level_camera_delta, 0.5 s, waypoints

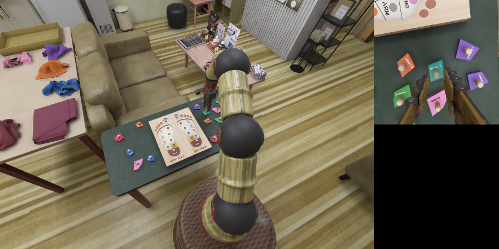R 138 897 750, 0 100 0, -30 0 95, 28. Base. Camera 967, 0 83 56, 100 0 0

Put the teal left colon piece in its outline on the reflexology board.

R500520499 B500500500
